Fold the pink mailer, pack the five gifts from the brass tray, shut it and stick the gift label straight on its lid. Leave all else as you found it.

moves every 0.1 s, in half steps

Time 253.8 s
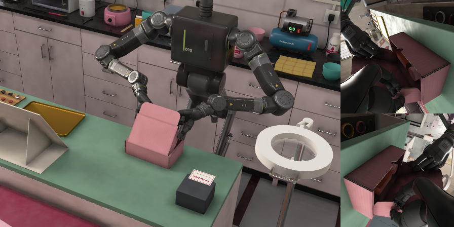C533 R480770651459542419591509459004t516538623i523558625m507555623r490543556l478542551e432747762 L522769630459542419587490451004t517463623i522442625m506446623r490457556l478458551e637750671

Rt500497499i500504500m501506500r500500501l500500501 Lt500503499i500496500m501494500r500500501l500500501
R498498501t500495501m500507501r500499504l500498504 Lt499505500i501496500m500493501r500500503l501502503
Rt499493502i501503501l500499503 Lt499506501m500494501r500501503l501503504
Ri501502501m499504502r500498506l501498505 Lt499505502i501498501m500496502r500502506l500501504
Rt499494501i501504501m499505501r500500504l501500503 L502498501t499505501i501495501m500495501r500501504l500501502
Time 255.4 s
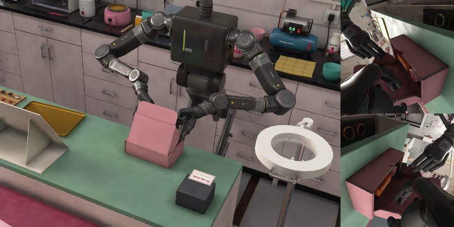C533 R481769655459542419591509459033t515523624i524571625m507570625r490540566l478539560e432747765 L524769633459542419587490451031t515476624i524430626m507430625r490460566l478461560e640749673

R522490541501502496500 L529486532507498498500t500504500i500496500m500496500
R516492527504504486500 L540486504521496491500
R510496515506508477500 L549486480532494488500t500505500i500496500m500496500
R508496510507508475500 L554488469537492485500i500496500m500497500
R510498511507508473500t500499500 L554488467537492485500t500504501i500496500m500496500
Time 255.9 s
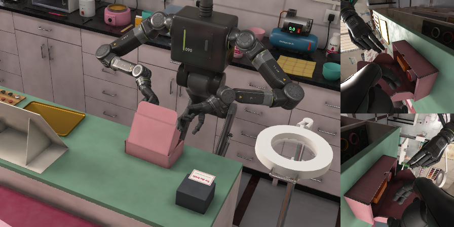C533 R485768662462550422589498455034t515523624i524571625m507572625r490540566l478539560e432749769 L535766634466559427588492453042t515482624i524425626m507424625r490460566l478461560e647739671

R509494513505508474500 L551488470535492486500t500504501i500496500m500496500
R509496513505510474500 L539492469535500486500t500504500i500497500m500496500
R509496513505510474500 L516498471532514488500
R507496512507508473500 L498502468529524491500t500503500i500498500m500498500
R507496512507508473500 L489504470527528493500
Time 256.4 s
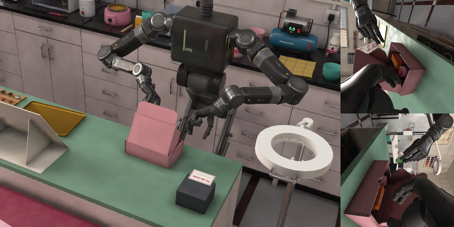C533 R488767665469562428583481448035t515522624i524571625m507572625r490540566l478539560e434751772 L543766627470580448584496446052t514487624i524420626m507419625r490460566l478461560e646731666

R507496512507508475500 L489504470527530493500i500498500m500498500
R509496513505508474500 L489504470527530491500i500498500
R507496512505508474500 L490504468527528491500t501502500i500498500m500498500
R507496514507508473500 L489506470527528493500
R507496514507510473500i500501500 L489506470527528493500i500498500m500498500
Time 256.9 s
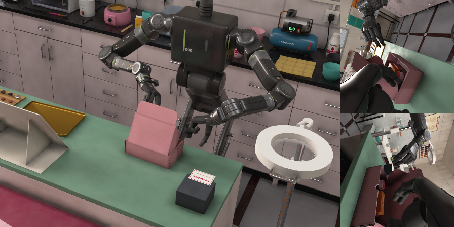C533 R490767668479572433573466441035t515522624i524571625m507572625r490540566l478539560e435753775 L540768620466591477568507427057t515489625i524418626m507417625r490460566l478461560e630733657

R509496513507510475500 L490506468525528490500t500501500
R509496513505508474500 L488502468522522487500t500502500i500497500m500498500
R507494512502508476500 L485498469513506481500
R508492508500512477500 L483492471505490472500t500503500i500497500m500497500
R512484503495516480500 L483488471499480467500
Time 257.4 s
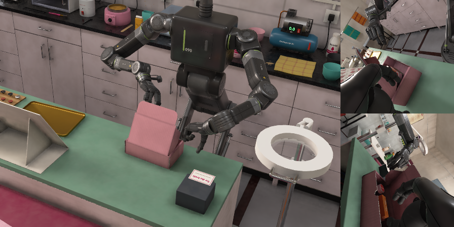C533 R493766671491578438558454433035t515522624i524572625m507572625r490540566l478539560e438757779 L537769613478597497560511421062t515492625i524414626m507414625r490460566l478461560e609728650

R515478500492518483500 L482486468497476466500t500504500i500497500m500497500
R513476499490520485500 L482486468496476468500
R511478497488522484500 L482490468499476473500m500498500
R511476497488520484500 L481498472502476484500
R513476497490520485500 L480510474505472497500
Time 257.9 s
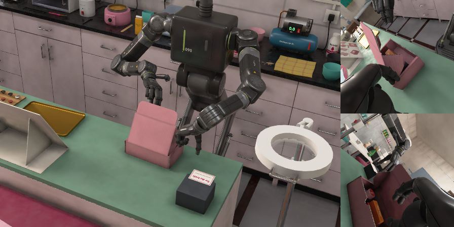C533 R496761670491573433539440430035t515522624i524572625m507572625r490540566l478539560e451769781 L533767604503600495576494435069t515495625i524411626m507411625r490460566l478461560e595720648

R513476497490520485500 L481520476508470510500
R513476497488522484500 L481524478511470520500
R513476497488522484500 L481526478512470524500
R513478497490520485500 L480526480510470523500
R511478497490520485500e575528499 L480528480510468523500
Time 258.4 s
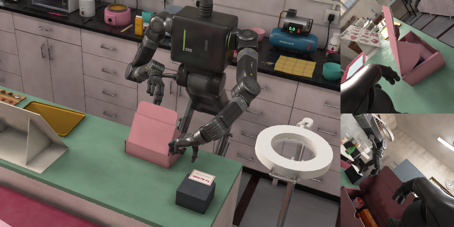C533 R499755669488568428517430431035t515522624i524572625m507572625r490540566l478539560e470779781 L527774599489599504590512457069t515495625i524411626m507411625r490460566l478461560e591724649

R511476497488520484500e579526498 L470526490509474519500
R513476497488520484500e578522496 L446520510505486512500
R513474489488520484500e565516482 L420514530
R515466475485520486500e546510460 L404510543499502498500
R518462463483518487500e531506444 L398510549498506493500
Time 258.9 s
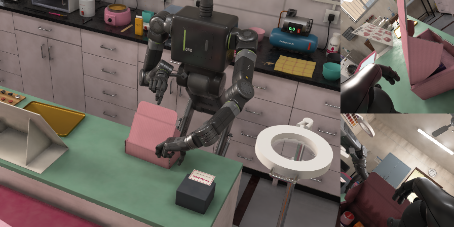C533 R502749665484562423495422438035t515522624i524572625m507572625r490540566l478539560e486784777 L512779602480598507592521468069t515495625i524411626m507411625r490460566l478461560e584728652

R519460460483518487500e525502436 L400512550496508493500
R521460460483518487500e522498433 L415516548495508495500
R521458460483518487500e518494430 L434524547499508498500
R519466468486516490500e512492441 L459524537500506500500
R511480482 L480514522500504500500
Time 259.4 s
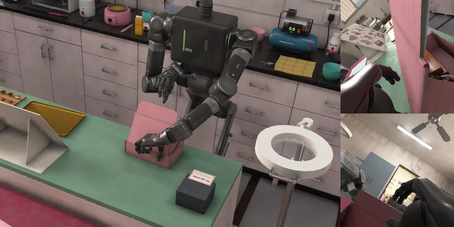C533 R506739655478553418477415452035t515522624i524572625m507572625r490540566l478539560e491783761 L492784614484598507591517462069t515495625i524411626m507411625r490460566l478461560e568728657

hold
hold
hold
R499498502 L499496502
R498498499
R490496483502500499500t500501500i500499500e481492476
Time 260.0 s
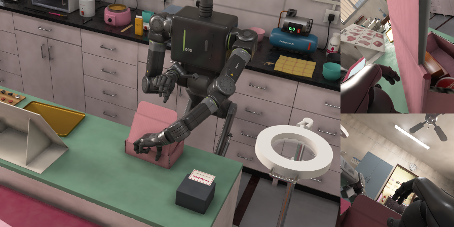C533 R506738654477552418476415453035t515522624i524572625m507572625r490540566l478539560e492783759 L492785614484599507591517462069t515495625i524411626m507411625r490460566l478461560e567728657

R481496464505500495500t500502500i500498500m500498500e461482452
R477500455507500496500t501505500e448476445
R480504459507500496500t500501500e448476453
R486512474507500498500t500502500i500498500m500499500e458482470 L501498502
R491518485505500497500t501511497i499493498m499494498r500500498l501501498e471488486
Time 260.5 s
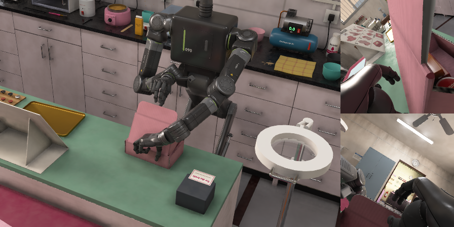C533 R502740644479558421474419448030t515525624i524570625m507570625r490540566l478539560e481778749 L491785614484599507591517461069t515495625i524411626m507411625r490460566l478461560e567728657

R494522492505500497500t500504500i500496500m500496500r500500501l501500500e476492496
R496522493505500497500i500496500m500496500r500500501e480492497
R497514495t500505499i500498500m500497500r500501500l500500499e486494496
Rt500499501i500500501m500500501r500501500l500500501
Rt500505499i500498500m500498500r500500499l500501500
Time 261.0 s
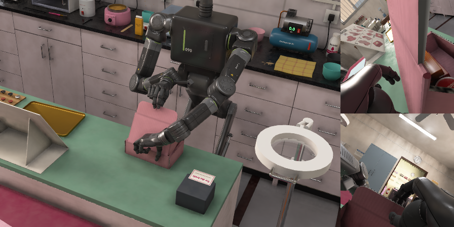C533 R501745642480560423472421446016t516533623i523564625m506564625r490541565l479539559e477776748 L492785614484599507591517462069t515495625i524411626m507411625r490460566l478461560e567728657

Rt501512496i499493498m500494497r500500497l500501498
Rt500499500i500499500m500499500r500499500l501500500
Rt500503500i500498500m500498500r500499500l500499500
Rt501508498i499495499m499495499r500500499l500500499
Rt503523490i498487495m499488495r500500497l500500497
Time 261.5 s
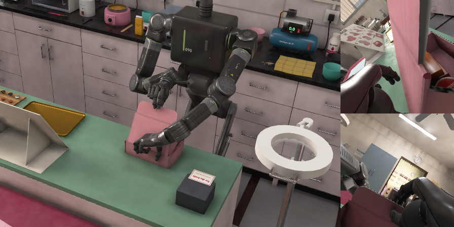C533 R501744643480560423472421446007t516539622i523560625m506560624r490540565l479539558e477776748 L492785614484599507591517462069t515495625i524411626m507411625r490460566l478461560e567728657

Rt502521491
Rt501515493r500500497l501501498
Ri499491497r500500497l501501498
Rt502517492i499488496m500490496l501501498
Rt502519491m500489495r500501497l500500498
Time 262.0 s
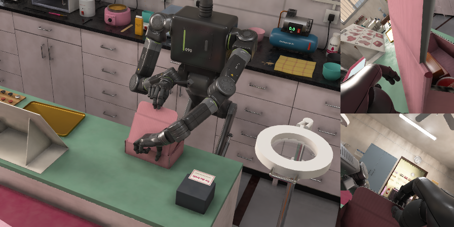C533 R501745642480560423472421446000t516545621i523557624m506557623r490540560l479540554e477776748 L492785614484599507591517462069t515495625i524411626m507411625r490460566l478461560e567728657

Rt502520490i498486495m499488495l500500498
Rt502521489m499487494r500501498l500500498
hold
Rt502522489i498485494r500501498l500501499
hold
hold
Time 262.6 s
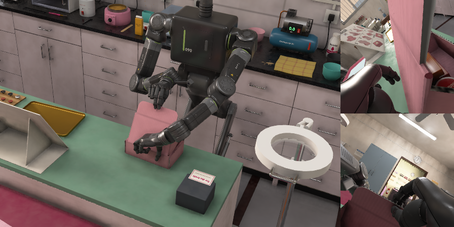C533 R501744643480560423472421446000t517544621i524556625m507556624r490542556l478541551e477776748 L492785614484599507591517462069t515495625i524411626m507411625r490460566l478461560e567728657

Ri497486494r499501499l500501499
hold
hold
hold
R504500501
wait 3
R508508510488500507500
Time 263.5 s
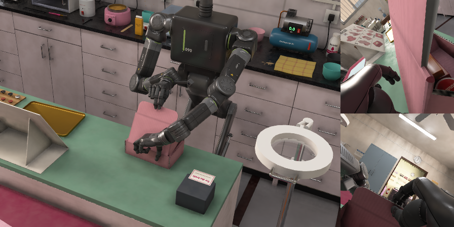C533 R501744643480560423472421446000t517545621i524557625m507556624r490542556l478542551e477777748 L492785614484599507591517462069t515495625i524411626m507411625r490460566l478461560e567728657

R511516520476500512500
R516522527469500517500
R516524527466500518500 L501498504
R516528527466500518500e497510549
R517534529466500518500e491506541 L503500503
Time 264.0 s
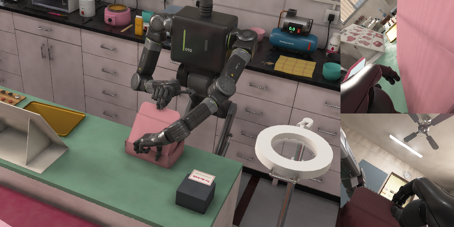C533 R504749648473536411483407467000t517545621i524557625m507556624r490542556l478542551e478780761 L492785614484599506591517462069t515495625i524411626m507411625r490460566l478461560e567728657

R517538531466500518500e485500531
R517542529466500518500t503521489m498486492r500501500
R516544527469500517500
R516548527469498515500 L501498504
R514552526471498515500
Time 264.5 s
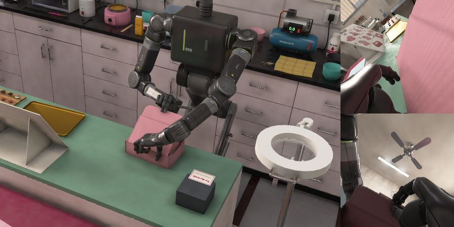C533 R507759655470507405497400494000t518545621i524557625m510556624r490543556l478542551e474780765 L492785615484599506591517461069t515495625i524411626m507411625r490460566l478461560e568729657

R514554524473500516500
R513550520478500511500
R510548517486498507500 L501498502
R509546515490498506500
R507540512493500504500
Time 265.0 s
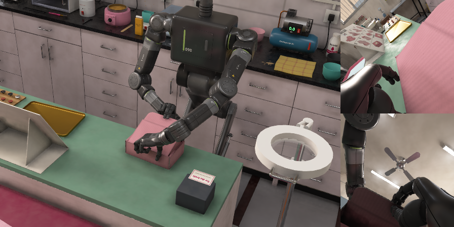C533 R510771660471488405505401511000t518545621i524557625m510556624r490543556l478542551e476780762 L492785615484599506591517462069t515495625i524411626m507411625r490460566l478461560e569729657

R501508502 L501498502
R496472491 L501498504
R491452485
R488450482
R487452478 L501498502
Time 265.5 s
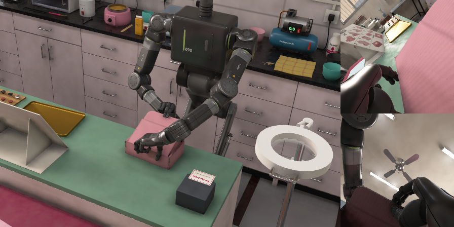C533 R509766658471487405506401512000t518545621i524557625m510556624r490543556l478542551e474779761 L492785615484599506591517461069t515495625i524411626m507411625r490460566l478461560e570730657

R486456474
R483464469t502521490m495485492 L501500504
R482476468 Li500499500
R485500471502500499500 L503500505500502500500t503501500
R486520476507502498500t502517491i497482492m505487492
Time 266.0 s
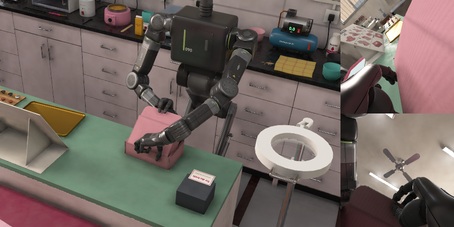C533 R506758652471486405506401513000t517548620i524559625m500557625r490543556l478542551e472778757 L492785615484599506591517461069t511495624i522411626m507411625r490460566l478461560e570730657

R488526482t502519490i497483493m505487493 L500500506t506501499i503499499
Li503500499
Lt508502500
Lt509503500i504498500
hold
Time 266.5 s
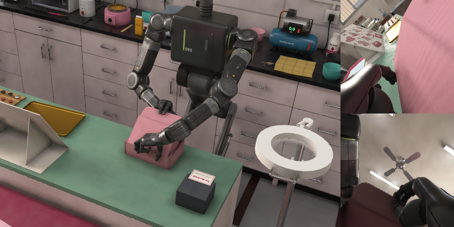C533 R505760651471488405505401511000t519553618i525563626m504561625r490543556l478542551e473778757 L492785615484599506591517461068t511494624i521412625m507411625r490460566l478461560e569729657

R493512486500500500500 Lt510503500
R493516486495500505500 Lt510504500i505498500
R493518486490502508500t500513493m501482492 Lt511504501
R493518486487502509500 Lt511504501i506498500
R492516483485500509500
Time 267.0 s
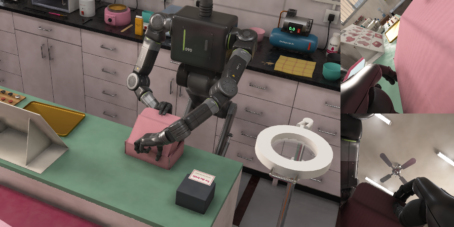C533 R505761650471476407510403522000t519553618i525563626m507561626r490543556l478542551e473777753 L492785615484599506591517461070t514496624i523411625m507411625r490460566l478461560e569729657

R494516484485500509500 Lt511503500i506498500
R493516486487500509500
R496514491487500509500 Li504498500
R498510493490500508500 Li503497500
Rt500516491i496481493 Lt506501500
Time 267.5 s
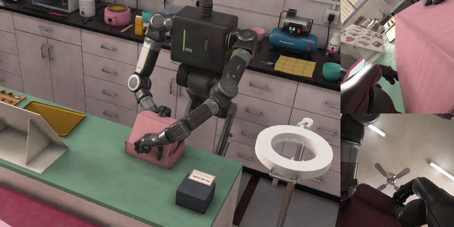C533 R504763649474463411517407534000t519551619i525562626m507561626r490543556l478542551e475775746 L492785615484599506590517461071t518497625i526411625m507411625r490460566l478461560e570730657

Lt505501500i502497500
Li501497500
Lt504501500
Lt503500500i500497500
R499508496 Lt499497500i499500500m499502500
R499514496 Lt499493500i499503500m499504500r500500498l501500498
R499516496 Lt499489500i499505500m500505500r500500497
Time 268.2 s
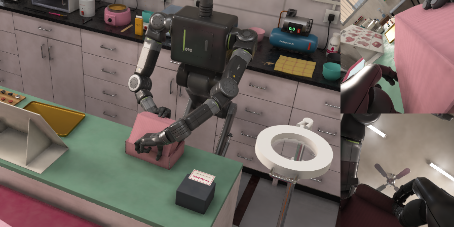C533 R504764649474462411517408534000t518550619i524562626m507562626r490543556l478542551e476775745 L493785616484599506590517461066t515494625i523412626m506413625r490460565l479461559e570730657

R499518496505500497500 Lt500491500m500503500l501500497
R497516495507500498500t501518489i497482493m498482491 Lt501496500i500502500m501500500r500500497
R497516495509500496500 Lt501502500i501500500m500498500r500500497l500500498
R498516493509500496500 Lt501504500i501499500m500497500l500500498
R498516493509500496500 Lt501504500i501499500r500499498l500499498
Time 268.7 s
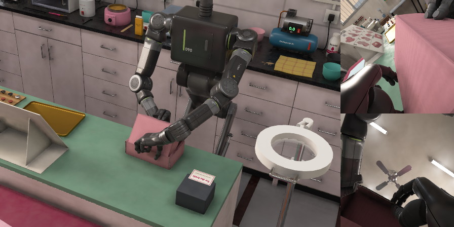C533 R504767648473467410515406530000t518547620i525561626m507562626r490543556l478542551e477776746 L492785616484599506590517461061t514489625i523413626m506413625r490460561l479460555e570730657

R497512495t502522487i497484494m498483492 Lt501504500r500499500l500499500
Lt501504500i501498500m500499500r500499501l500500501
Lr500500502l500501502
Lt501503500m500499500r500500502
Lr500500502l501500502
R499506498507500498500t502518490i497488496m498485493
R501506498514500493500t501515492i497489497m498487495 Lt501502500r500500501
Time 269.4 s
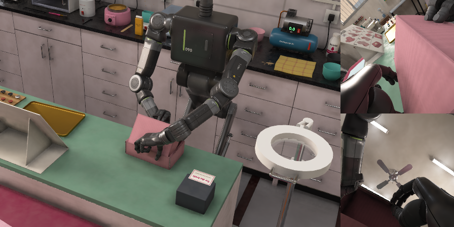C533 R504767648473468409514405529000t518547621i525561626m507562626r490543556l478542551e477776746 L492785616484599506590517461066t514493625i523413626m506412625r490459564l479460557e570730657

R502506501519500491500t501508496i499495498m499493497 Lr500500501
R501506502522500489500t500501500i501500500m501499500
R502508501522500489500t501500500i501501500m501500500 Ll500501501
R504506501521498491500t501500500i500501500m501500500e498510531
R506504502521498491500
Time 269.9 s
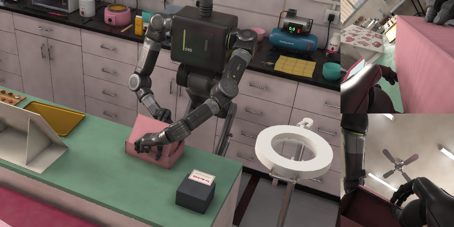C533 R504769648471485406507401514007t518543622i525563626m507566627r490543556l478542551e476778753 L492785616484599506590517461066t514494625i523413626m506412625r490459565l479461559e570730657

R504506501521498491500t500500499i500500499m500499499
R502508499521498491500t500493500i500503499m500501499r500499501l500499501
R501510498522500489500t499489501i499503499m499499498r500499502
R501510496522500489500t498485501i499504499m499499498r500498506l501498505
R501510498522500489500t498490502i499502500m499497498r500500505l501499503
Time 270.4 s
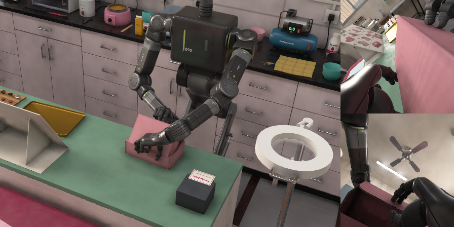C533 R505770648471504404498400497022t517533623i525567625m507573626r490542558l478541552e476779759 L492785616484599506590517461067t514494625i523412626m506412625r490459565l479461559e570730657

R499508498522500489500t499493501r500499503l501498504
R497506497526500488500t499497501r500500502l500499504
R495504495528500487500t500497500i500501500m499497499r500500502
R495506495531500485500m499497499r500500502
R496504493529500485500t500498500i500502500r500500502l501500502
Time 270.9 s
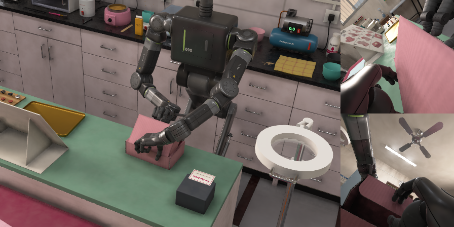C533 R504772647472527408488404476031t515525624i524569625m506571624r490541563l478539558e478781764 L492785616484599506590517461067t514494625i523412626m506412625r490459565l479461559e570730657

R496502493524500486500r500500502
R494498490522500489500m500500501r500500502
R493498488519500491500m500501502r500499501
R492498490515500491500m500502502r500499501
Ri499500500
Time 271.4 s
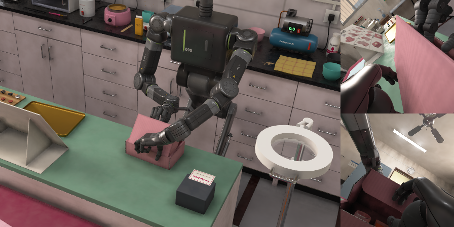C533 R503772645476544414479411460031t515524624i524571625m506570624r490541566l479539560e481782765 L492785616484599506590517461067t514494625i523412626m506412625r490459565l479461559e570730657

R499500498504500499500m500503502
hold
R500500500
Rm501503501
hold
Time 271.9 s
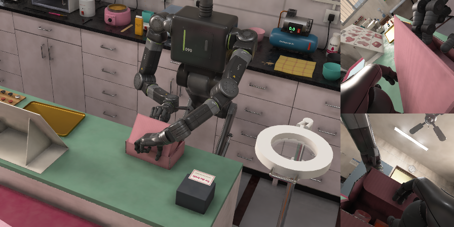C533 R503773645476546415479412458032t515524624i523571625m506571625r490540566l479539560e481782765 L492785616484599506590517461067t514494625i523412626m506412625r490459565l479461559e570730657

R508500517505500497500
R519500536512500493500
R528500549517500492500
R530498551517500490500t500497500i500502500m500503500
R531492556518496486500
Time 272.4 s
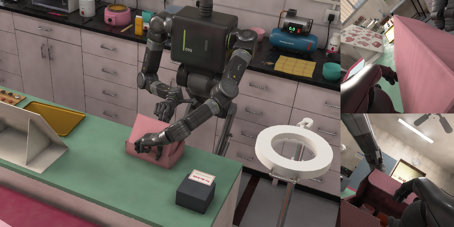C533 R509773655479557420474418449035t515523624i523571625m507575626r490540566l479539560e485783772 L492786616484599507590517461067t514494625i523412626m506412625r490459565l479461559e570730657

R528480559520490480500t500497500i500502500m500504500
R519446546519486474500m500500499e483498508
R505410526518484472500m500497499e472494466
R492392492522486473500e463484405
R481398464527492478500e449464356
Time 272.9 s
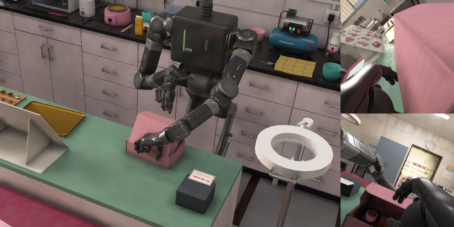C533 R511756661502572431464436432038t515521624i523573625m507574625r490540566l479539560e481782768 L492786616484599506590517461067t514494625i523412626m506412625r490459565l479461559e570730657

R485430463522496487500e456462379
R492468483e477478440
Lt500501500i500499500m500499500r500500502l500500501
hold
hold
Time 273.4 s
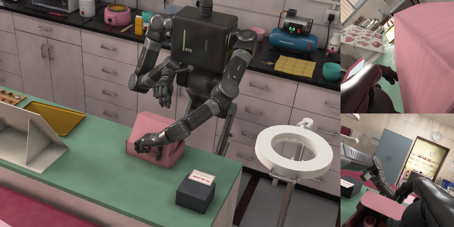C533 R509750657505577436463442427038t515521624i523573625m507573625r490540566l479539560e475778752 L492786616484599506590517461069t514495625i524411626m506411625r490459566l479461560e571730656

R492502475508508508500e486480459
R482506452517516515500e486466428 Lt501501500
R478510442520518518500e499466425
R482514452517514515500e511478445
R487520470512508509500
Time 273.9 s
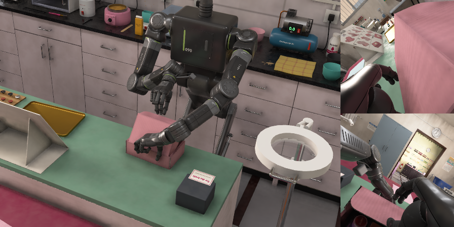C533 R505753646490584447461448425038t515521624i523573625m507573625r490540566l479539560e475772739 L492786616484599507590517461070t515495625i524411626m506411625r490459566l479461560e570730657

R490526483508504502500
R490530489502500501500
R491530487496500501500
R491532487491500504500
R491538485490500506500t500500501m500503502
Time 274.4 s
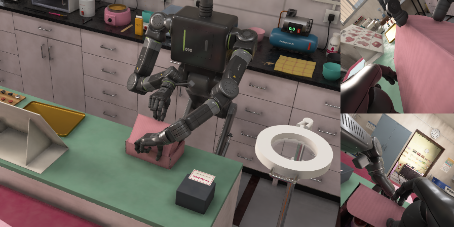C533 R503759643488582445461445426034t515520624i523573625m506565620r490540566l479539560e474772740 L493786616484599506590517461070t513495624i522411626m506411625r490459566l479461560e570730657

R491544485492500506500m500508505
R491550487495500505500m500511506
R490554491t500503500m500517509 Lt505501500
R493556494m500523511e494506523 Lt506501500
R494554498503502497500m501529514e495506519 Lt507501500i506500500
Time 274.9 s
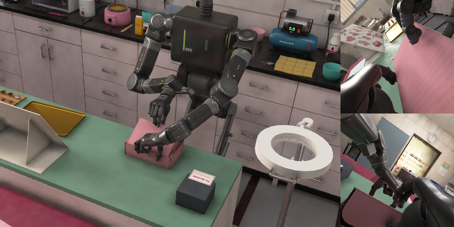C533 R503768643485580442463441428039t515518625i523573625m506571625r490540566l479539560e474775746 L492785615484599506591517461070t514496624i521411626m506411625r490459566l479461560e570730657

R499544502503500497500t500504499m501522508 Lt506501500
R502522507t500504499m501499500 Lt504500500i505500499
Rm500492498
Rt499503500
R499498502 Lt501500500i502499500
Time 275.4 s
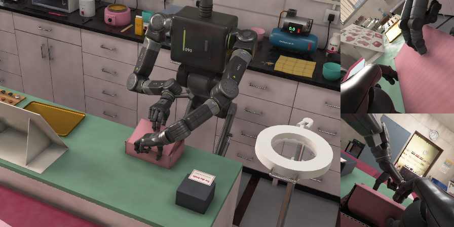C533 R503773643486581443462443427039t515520624i523573625m506574626r490540566l479539560e474776748 L492786615484599506591517461070t517496624i525411625m506411625r490459566l479461560e570730656

Lt500501500
R498500501500500500500 Li501499500
R497510503505498497500 Lt499501500
R495520505512496495500
R495518503519498491500 Lt499500500
R497508503528500487500 Lt499500500i500500501
